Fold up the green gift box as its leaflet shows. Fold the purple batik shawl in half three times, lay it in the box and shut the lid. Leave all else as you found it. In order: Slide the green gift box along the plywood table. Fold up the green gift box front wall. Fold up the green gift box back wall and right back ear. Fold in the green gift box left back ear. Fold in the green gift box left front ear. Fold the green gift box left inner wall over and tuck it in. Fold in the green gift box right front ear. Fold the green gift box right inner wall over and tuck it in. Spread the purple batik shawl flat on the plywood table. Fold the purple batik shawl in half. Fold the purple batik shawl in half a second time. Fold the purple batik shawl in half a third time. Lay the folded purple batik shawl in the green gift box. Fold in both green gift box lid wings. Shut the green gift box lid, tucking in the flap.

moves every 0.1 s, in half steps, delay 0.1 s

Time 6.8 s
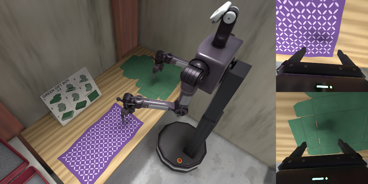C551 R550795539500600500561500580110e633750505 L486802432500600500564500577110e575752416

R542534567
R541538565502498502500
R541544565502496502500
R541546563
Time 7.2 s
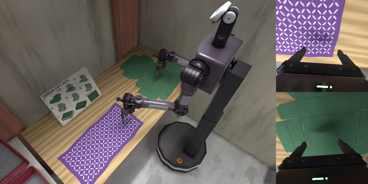C551 R560804556500600500558500581110e636751508 L486802432500600500564500577110e575752416

R539548559
R538552557
R535558552
R533564546
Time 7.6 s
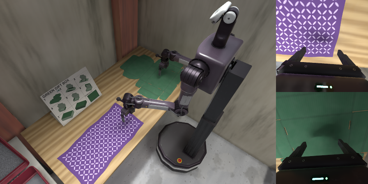C551 R567814568500600500558500581110e637750511 L486802432500600500564500577110e575752416

R527558535
R519544520
R510524511
hold
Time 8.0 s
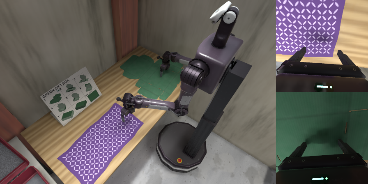C551 R572825574500600500558500582110e637750516 L486802432500600500564500577110e575752416

hold
R502502498
hold
hold
R502504500
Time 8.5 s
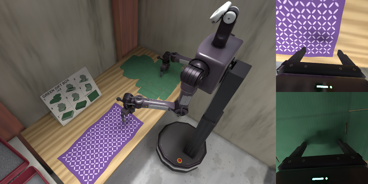C551 R572826575500600500558500581110e638750516 L486802432500600500564500577110e575752416

R502508500
R500508498500498500500
R500508498
R502508500
